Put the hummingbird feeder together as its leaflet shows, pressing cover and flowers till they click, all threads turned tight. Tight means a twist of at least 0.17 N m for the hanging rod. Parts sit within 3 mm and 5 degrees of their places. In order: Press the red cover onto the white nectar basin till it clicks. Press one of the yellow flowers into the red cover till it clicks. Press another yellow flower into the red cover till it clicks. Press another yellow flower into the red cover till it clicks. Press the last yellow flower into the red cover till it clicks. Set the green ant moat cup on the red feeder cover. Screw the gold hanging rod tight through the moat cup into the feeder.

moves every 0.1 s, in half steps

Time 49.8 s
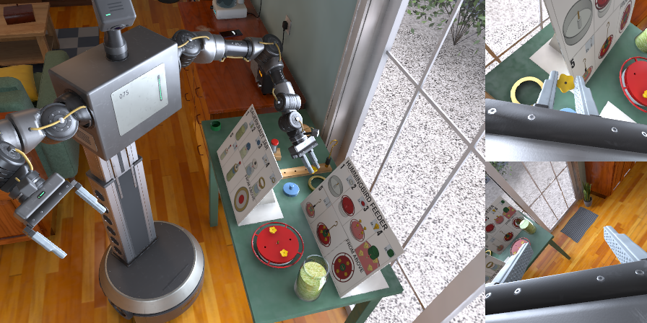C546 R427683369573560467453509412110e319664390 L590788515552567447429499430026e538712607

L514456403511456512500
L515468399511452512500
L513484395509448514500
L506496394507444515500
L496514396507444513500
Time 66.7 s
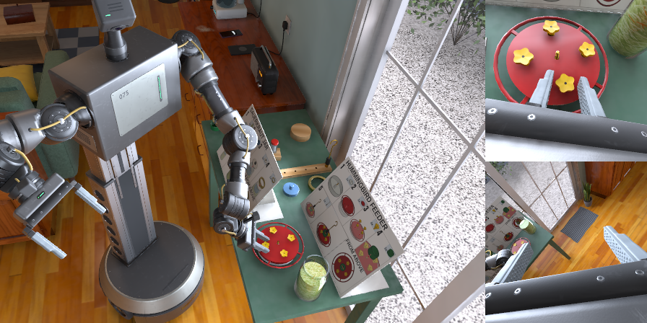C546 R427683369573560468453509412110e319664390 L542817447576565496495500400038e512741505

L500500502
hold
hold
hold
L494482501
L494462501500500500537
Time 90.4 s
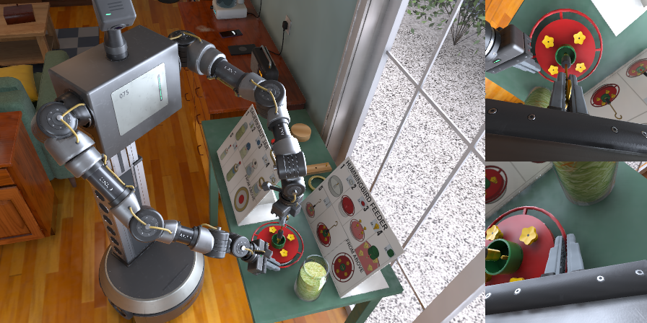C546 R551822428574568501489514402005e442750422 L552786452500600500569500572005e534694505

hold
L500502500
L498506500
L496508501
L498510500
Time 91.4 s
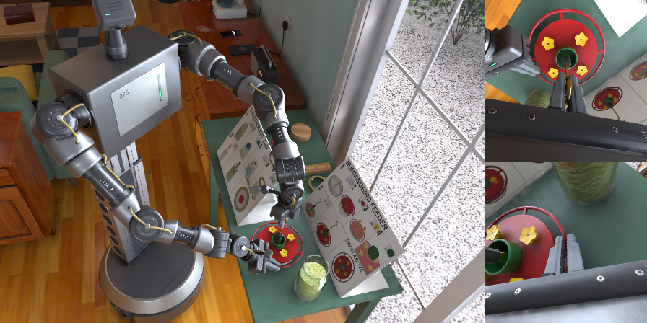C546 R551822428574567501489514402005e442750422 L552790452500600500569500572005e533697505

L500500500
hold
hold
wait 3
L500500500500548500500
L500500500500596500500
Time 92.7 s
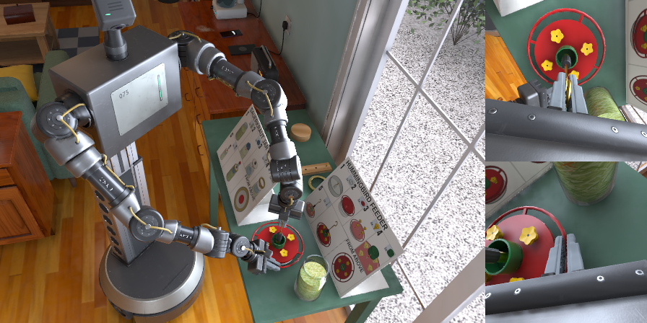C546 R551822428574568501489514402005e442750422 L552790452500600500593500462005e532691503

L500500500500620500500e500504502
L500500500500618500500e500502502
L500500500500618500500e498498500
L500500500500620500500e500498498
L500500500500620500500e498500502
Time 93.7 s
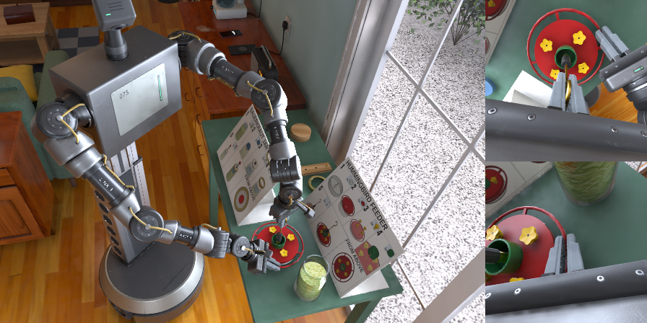C546 R551822428574568501489514402005e442750422 L552790452500600500417500444005e532691503

L500500500500618500500e500502500
L500500500500620500500e500504502
L500500500500620500500e500504502
L500500500500620500500e500502500
L500500500500620500500
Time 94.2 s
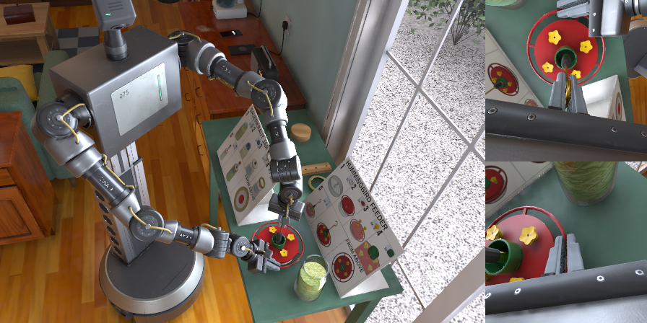C546 R551822428574568501489514402005e442750422 L552790452500600500412500547005e532692504

L500500500500618500500e498492498
L500500500500612500500
L500500500500572500500
L500500500500528500500
hold
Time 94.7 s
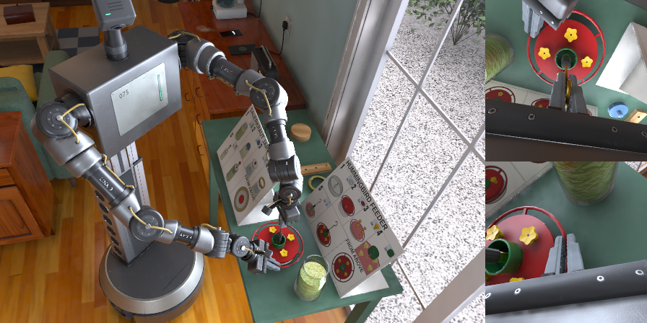C546 R551822428574567501489514402005e442750422 L552790452500600500468500595005e532689503

L500500500500500500500
L500500500500502500540
L500500500500502500540
L500500500500500500540
L500500500500500500526
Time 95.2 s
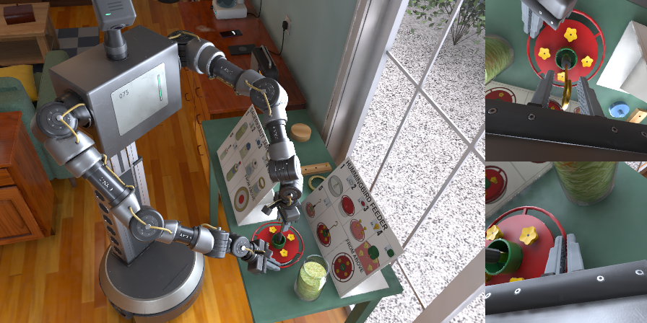C546 R551822428574568501489514402005e442750422 L552790452500600500468500595043e532689503

hold
hold
L498500500500490500500
L498500500500450500500
L500500500500406500500
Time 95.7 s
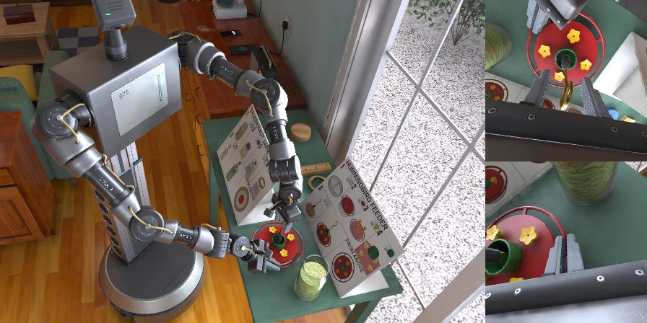C546 R551822428574567501489514402005e442750422 L552790452500600500447500585048e532690503

L502500502500382500500
L500500502500378500500
L500500500500378500500
L500500500500378500500
L500500500500380500500
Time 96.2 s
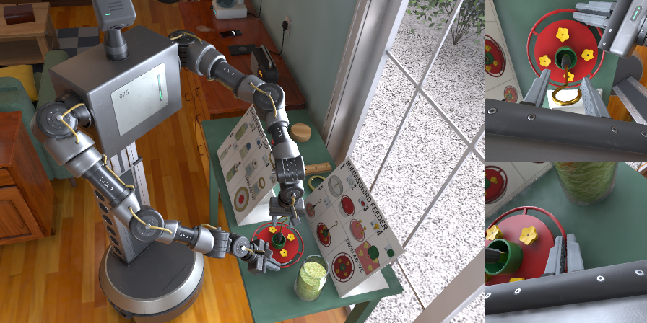C546 R551822428574567501489514402005e442750422 L552790452500600500400500491048e533697505

L498500500502380500500
L498500500502378500500e495508497
L500500500500378500500e500496502
L500498500500378500500
L500498500500378500500e500502500
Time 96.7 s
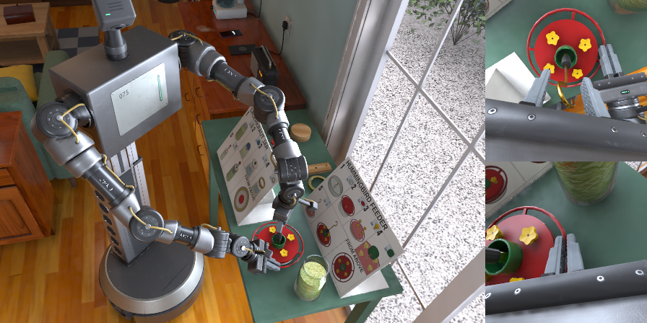C546 R551822428574568501489514402005e442750422 L552790452500600500464500407048e533700505

L500500500500380500500e500498500
L500500500500380500500e500496500
L500500500500378500500e500498500
L500500500500378500500e500500500
L500500500500376500500e500502500
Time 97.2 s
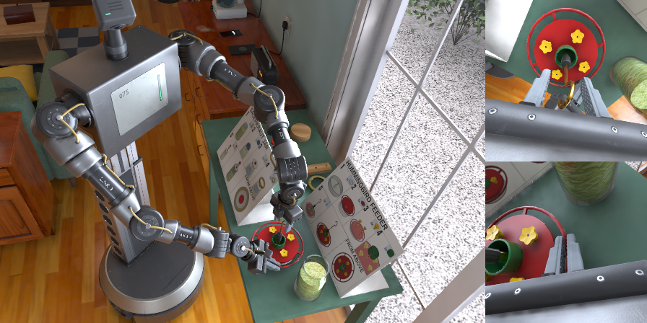C546 R551822428574568501489514402005e442750422 L552790452500600500567500425048e533699505

L500500500500378500500e500502500
L500500500500378500500e500500498
L498500500500378500500e501498496
L498498500500378500500e500500502
L500498500500378500500e500502500
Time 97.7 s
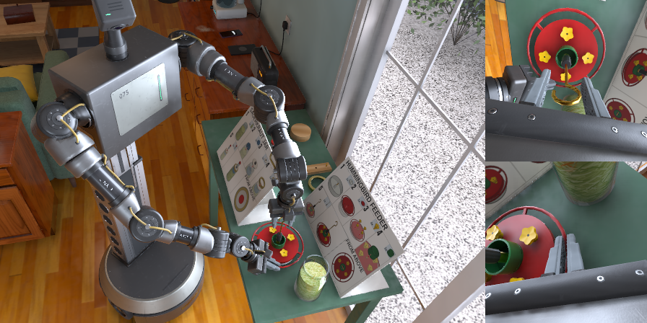C546 R551822428574568501489514402005e442750422 L552790452500600500596500527048e533699505

L500500502500378500500e500500500
L500500500500378502500e497500497
L500500500500378500500
L500500500500386500460
L498500502500428500460
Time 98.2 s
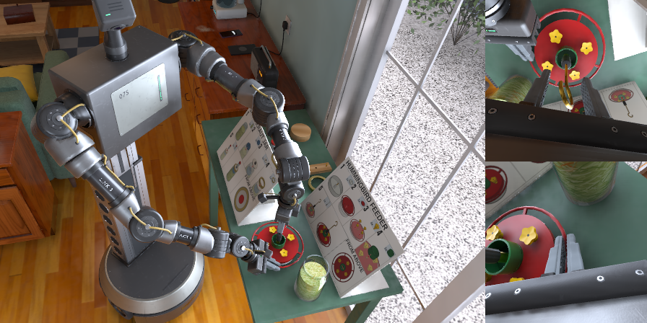C546 R551822428574568501489514402005e442750422 L552790452500600500525500597047e532702505

L500500502500472500460
L500500500500494500460
hold
hold
hold
hold
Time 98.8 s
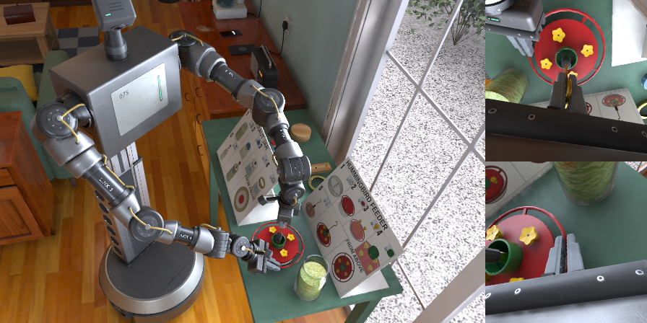C546 R551822428574567501489514402005e442750422 L552790452500600500519500598005e532702505

L500500500500510500500
L500500500500550500500
L498500500500594500500e502478500
L500500500500616500500
L500500500500620500500
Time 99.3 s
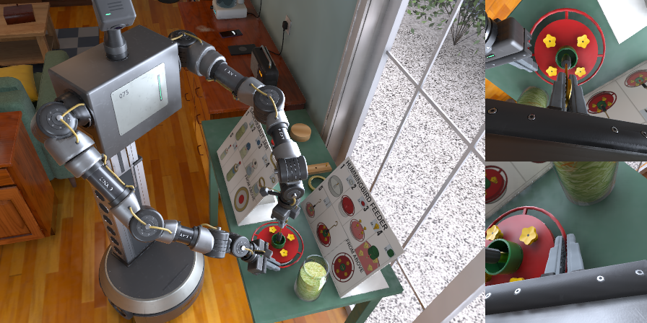C546 R551822428574568501489514402005e442750422 L552790452500600500569500573005e533699505

L500500500500622500500
L500500500500622500500e499470494
L500500500500622500500
L500500502500622500500
L500500502500622500500e499484496
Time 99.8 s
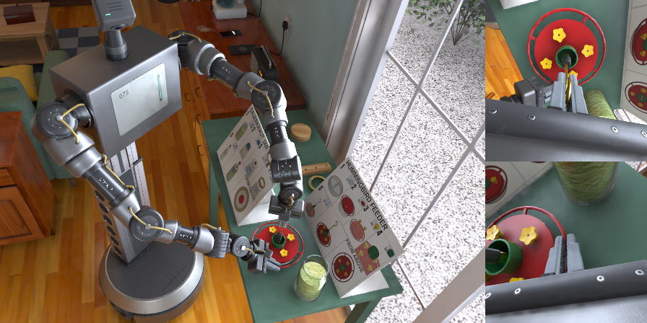C546 R551822428574568501489514402005e442750422 L552790452500600500596500471005e532692504

L500500502500622500500e500494500
L500500500500622500500e500500498
L500500500500622500500e500504500
L502500500500622500500
L502500500500622500500e498500502
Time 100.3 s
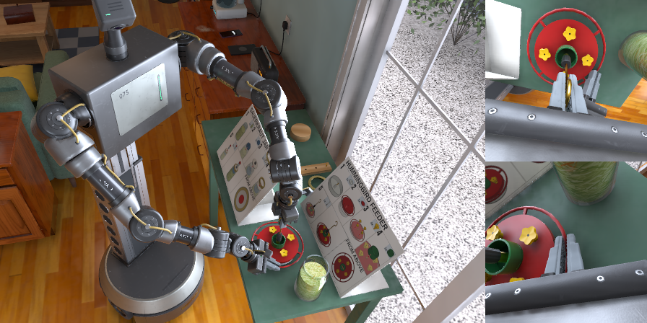C546 R551822428574568501489514402005e442750422 L552790452500600500516500401005e532691503

L500500500500622500500e502506500
L500500500500622500500e502504500
L500500500500622500500e500498500
L500500500500624500500e500498498
L500500500500624500500e500502502
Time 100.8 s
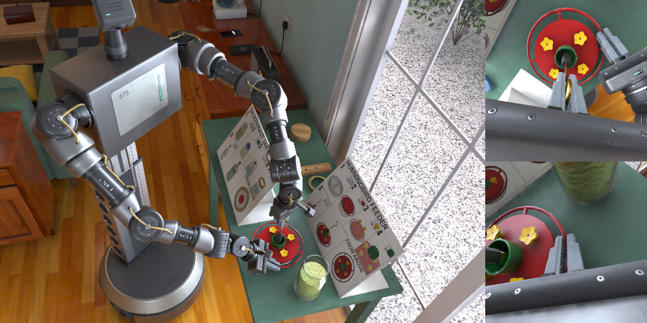C546 R551822428574567501489514402005e442750422 L552790452500600500419500441005e532691503

L500500500500622500500e500502502
L500500500500622500500e502502498
L500500500500622500500e500498498
L500500500500622500500e500498498
L500500500500622500500e500498498
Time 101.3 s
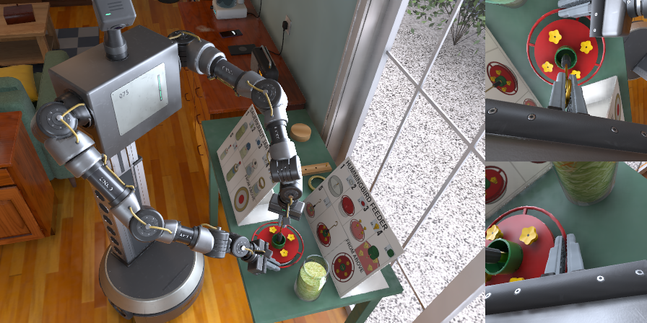C546 R551822428574567501489514402005e442750422 L552790452500600500411500546005e532691504

L500500500500622500500e500498498
L498500500500614500500
L498500500500574500500
L498500500500528500500
hold
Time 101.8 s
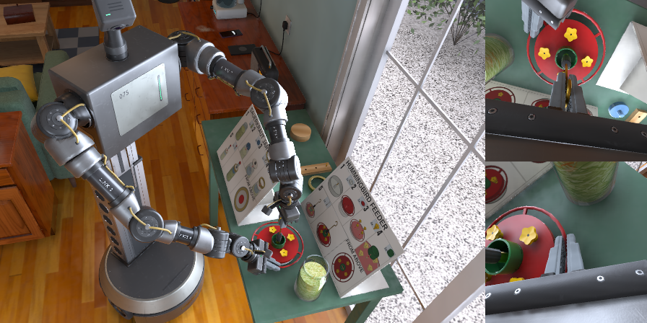C546 R551822428574567501489514402005e441750422 L552790452500600500468500595005e532689503

L500500500500500500500
L500500500500500500540
L500500500500500500540
L500500500500500500540
L500500500500500500540
L500500500500500500529
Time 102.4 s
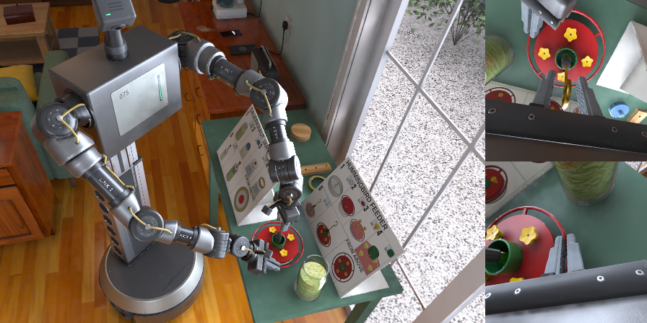C546 R551822428574568501489514402005e442750422 L552791452500600500468500595040e532689503

hold
hold
hold
L500500500500492500500
L500500500500450500500
L500500500500406500500
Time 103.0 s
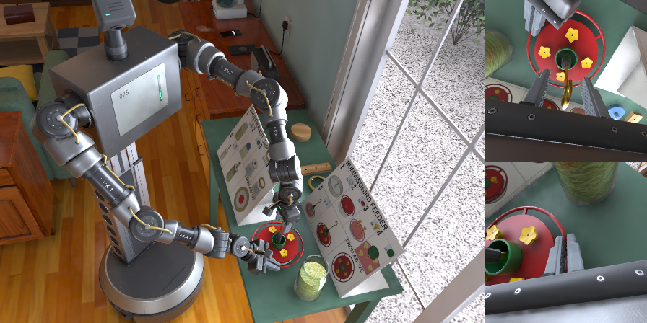C546 R551822428574568501489514402005e442750422 L552791452500600500455500589048e532690503

L500500500500384500500
L500500500500378500500
L500500500500378500500
L500500500500378500500
L500500500502378500500
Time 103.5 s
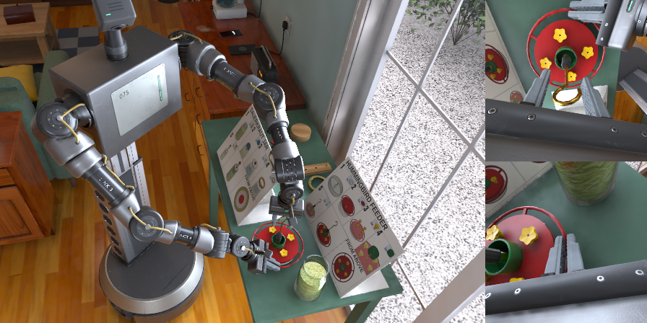C546 R551822428574568501489514402005e442750422 L552791452500600499400500502048e533697505

L500500500502378500500
L498502500500380500500e500506502
L500500500500378500500
L500500500500378500500e500500500
L498500500500378500500e502498500
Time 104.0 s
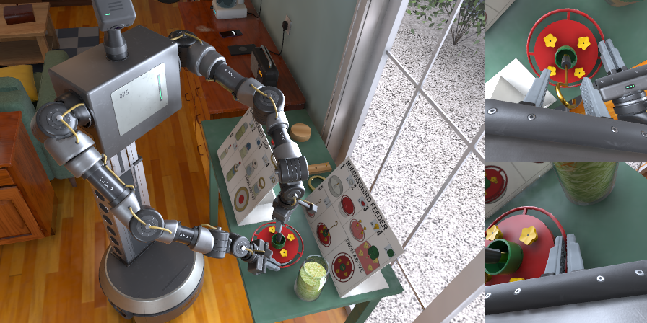C546 R551822428574568501489514402005e442750422 L552791452500600500453500412048e532700505

L500498500500378500500e502496502
L500498500500378500500e500496502
L500500500500376500500e500500498
L500500500500378500500e500502500
L500500500500378500500e501502496
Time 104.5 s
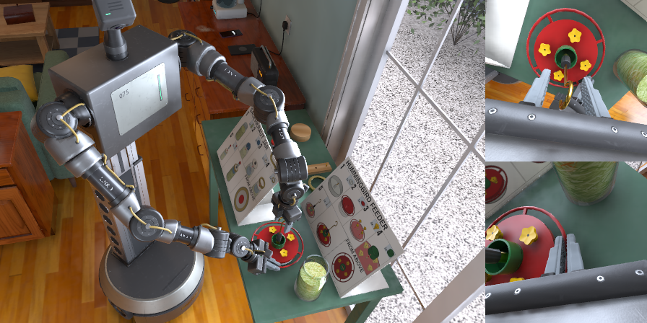C546 R551822428574568501489514402005e442750422 L552791452500600500558500419048e533700505

L500500500500378500500e501500496
L498500500500378500500e501498496
L498500500500378500500e500500500
L500500500500378500500e498500502
L500500502500378500500e500500502
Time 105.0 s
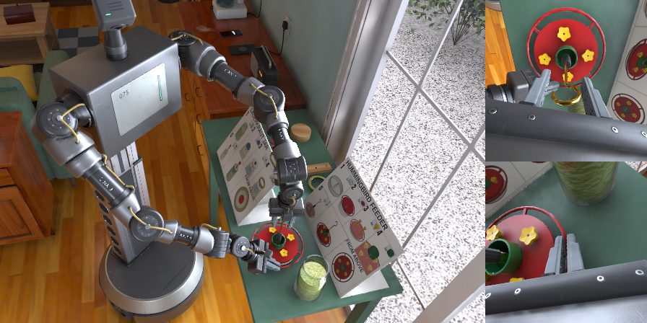C546 R551822428574568501489514402005e442750422 L552791452500600500599500515048e533700505

L500500500500376500500e498500502
L500498500500376500500e499500496
L500500500500378502500
L500500500500388500460
L498502502500428500460
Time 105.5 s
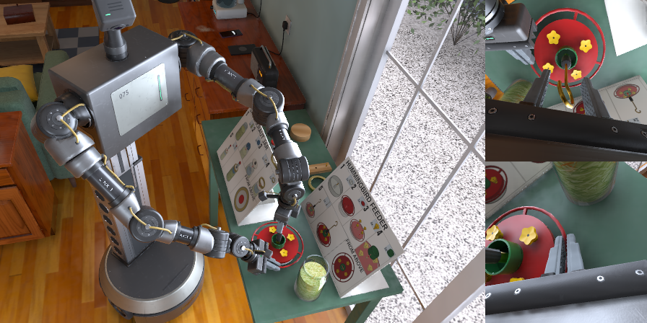C546 R551822428574568501489514402005e442750422 L552791452500600500532500595048e532702505

L500500502500470500460
hold
L500500500500500500466
hold
L500500500
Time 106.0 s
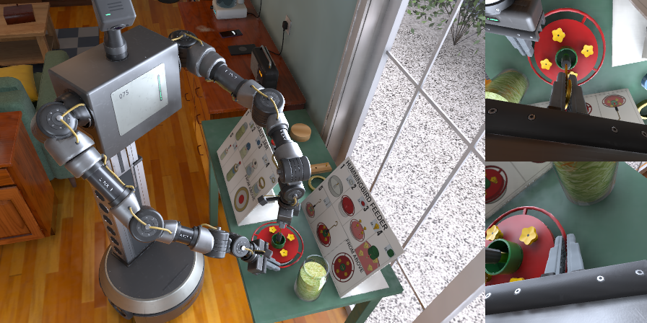C546 R551822428574568501489514402005e442750422 L552791452500600500519500598005e532702505

hold
L500500500500510500500
L500500500500550500500
L500500500500594500500e502478498
L500500500500616500500
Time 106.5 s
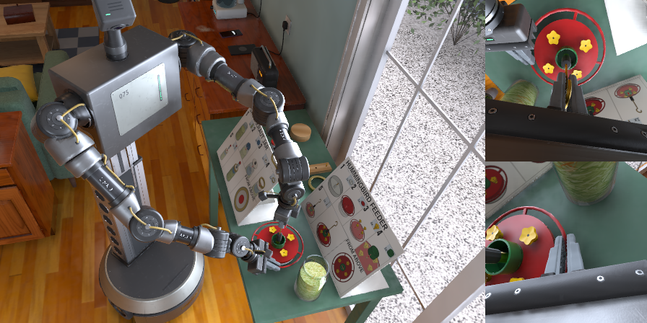C546 R551822428574568501489514402005e442750422 L552791452500600500551500586005e532701505

L500500500500622500500
L500500500500622500500
L500500500500622500500
L500500500500622500500e497468495
L500500502500622500500
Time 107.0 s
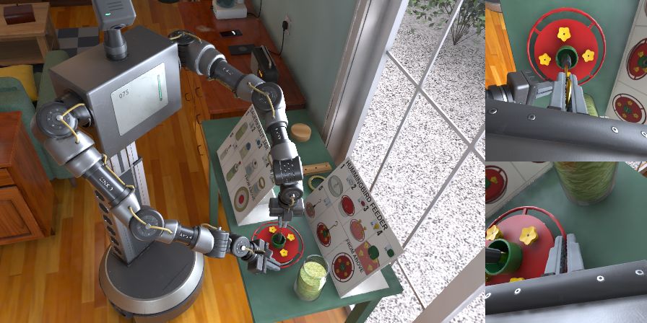C546 R551822428574568501489514402005e442750422 L552791452500600500600500493005e532694504

L500500502500622500500e499482496
L500500500500622500500e500496498
L502500500500622500500e498502500
L502500502500622500500e500500500
L502500500500622500500e498500500
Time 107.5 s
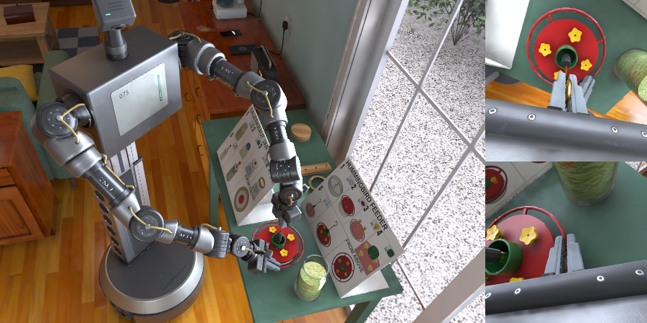C546 R551822428574568501489514402005e442750422 L552791452500600500538500407005e532692503

L500500500500622500500e500502500
L500500500500622500500e500500500
L500500500500622500500e500500500
L500500500500622500500e500500500
L500500500500622500500e500502502
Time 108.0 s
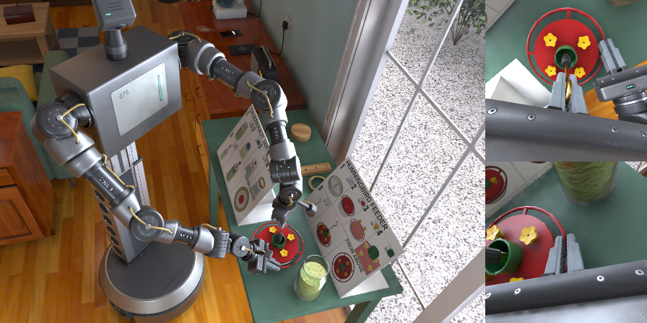C546 R551822428574568501489514402005e442750422 L552791452500600500435500424005e532692503

L500500500500624500500e500502502
L500500500500624500500e500500500
L500500500500624500500e500496498
L500500500500622500500e500498498
L500500500500622500500e502502498
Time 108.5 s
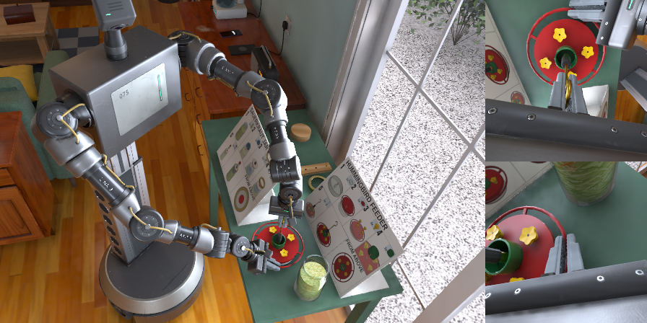C546 R551822428574567501489514402005e442750422 L552791452500600500403500525005e532691503

L500500500500622500500e500502500
L500500500500622500500
L500500500500614500500e497490497
L498500500500574500500
L498500500500528500500
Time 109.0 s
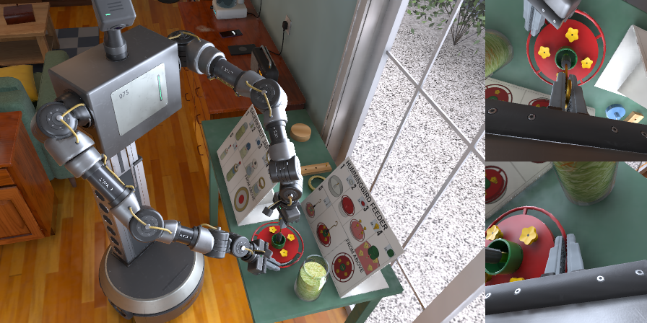C546 R551822428574567501489514402005e442750422 L552791452500600500466500594005e532690503

hold
hold
L500500500500500500540
L500500500500500500540
L500500500500500500540
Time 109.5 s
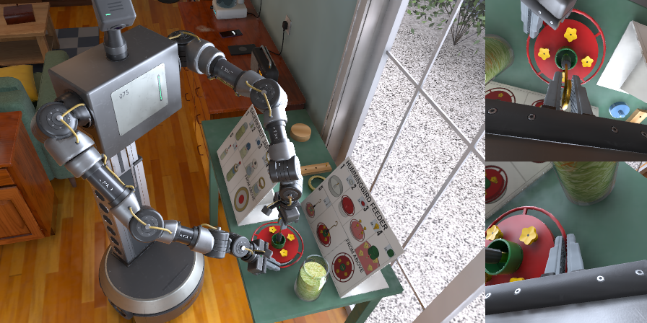C546 R551822428574568501489514402005e442750422 L552791452500600500468500595022e532690503

L500500500500500500534
hold
hold
L500500500500492500500
L500500500500450500500
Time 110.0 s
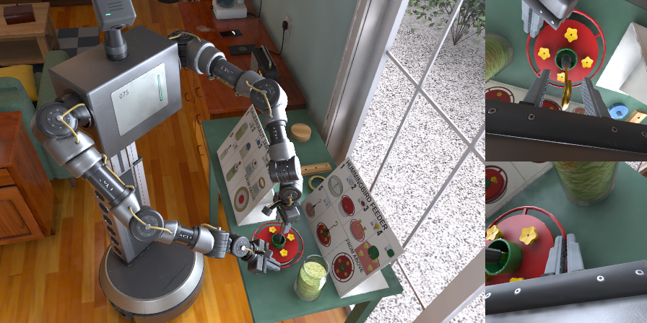C546 R551822428574568501489514402005e442750422 L552791452500600500463500593048e532690503

L500500500500406500500
L500500500500382500500
L500500500500378500500
L500500500500378500500
L500500500500378500500
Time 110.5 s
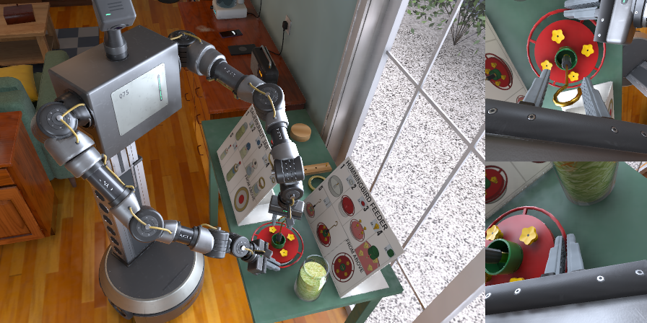C546 R551822428574568501489514402005e442750422 L552791452500600500401500513048e533697505

L498500500500378500500
L500500500500376500500
L500500500500378500500e500508498
L500500500500378500500e500496500
L498498500500378500500e502494500
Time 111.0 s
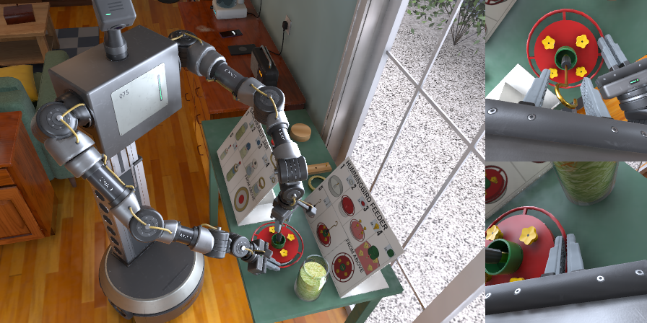C546 R551822428574568501489514402005e442750422 L552791452500600500444500417048e533700505

L498500500500378500500e501500496
L500500500500378500500e500500498
L500500500500378500500e500500498
L500498500500378500500e500500498
L500500500500376500500e499500496
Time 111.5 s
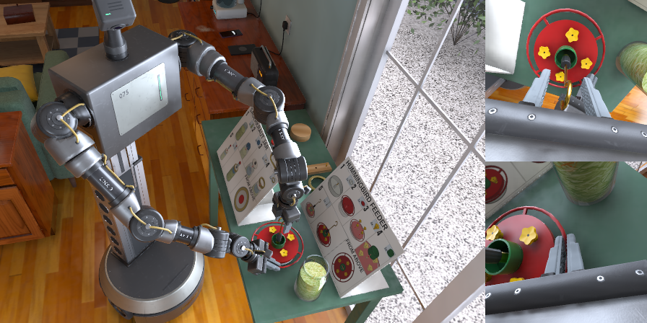C546 R551822428574568501489514402005e442750422 L552791452500600500549500413048e533700505

L500500500500378500500e500502498
L500500500500378500500e498502502
L500500500500378500500e498500500
L498500500500378500500e498498502
L498500500500378500500e500498498
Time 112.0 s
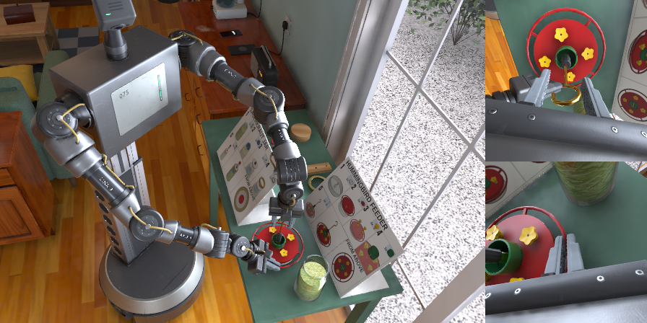C546 R551822428574568501489514402005e442750422 L552791452500600500600500504048e532700505

L500500500500378500500e498500500
L500500500500376500500e498502500
L500500500500378500500e498500500
L500500500498378500500
L500498500498386500460
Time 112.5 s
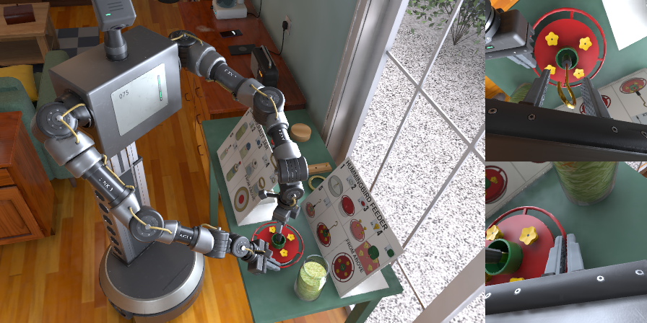C546 R551822428574568501489514402005e442750422 L552791452500600500541500591048e532701505

L500500502500426500460
L500500500500472500460
L498500500500496500460
L500500500500500500470
L500500500
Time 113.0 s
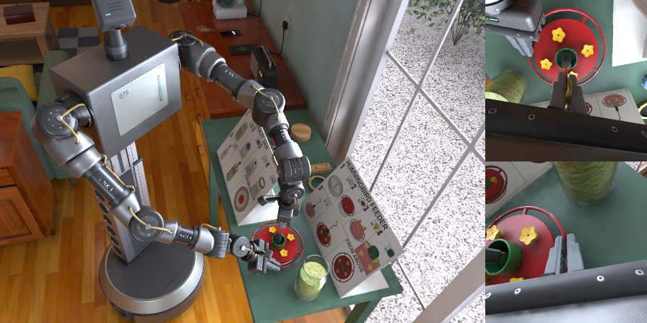C546 R551822428574568501489514402005e442750422 L552791452500600500519500598005e532703506

hold
hold
L500500500500508500500
L500500500500550500500
L500500500500594500500e503478493
